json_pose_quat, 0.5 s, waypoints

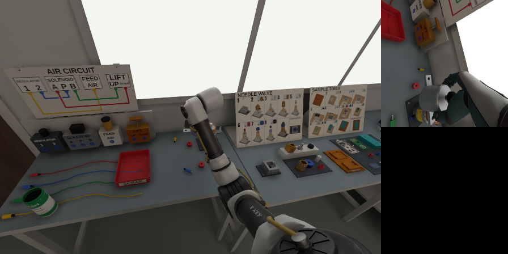R 560 -408 194, 9 -42 -90, 98 21 0, 62, tips 16 9 125, 24 85 126, 6 86 125, -10 42 56, -22 42 51. Base. Head -33 35. Camera 97 -52 624, 65 -44 -62, -54 -84 3
{"arm": {"position": [0.560, -0.408, 0.194], "rotation": [0.173, 0.613, 0.758, -0.139], "gripper": 0.062, "thumb": [0.016, 0.009, 0.125], "index": [0.024, 0.085, 0.126], "middle": [0.006, 0.086, 0.125], "ring": [-0.010, 0.042, 0.056], "little": [-0.022, 0.042, 0.051]}, "base": [0.000, 0.000, 0.000], "head": [-0.574, 0.613]}

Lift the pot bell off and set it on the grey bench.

{"arm": {"position": [0.553, -0.352, 0.098], "rotation": [0.155, 0.678, 0.703, -0.151], "gripper": 0.047, "thumb": [0.017, 0.039, 0.120], "index": [0.023, 0.070, 0.124], "middle": [0.006, 0.070, 0.122], "ring": [-0.011, 0.043, 0.056], "little": [-0.021, 0.041, 0.051]}}
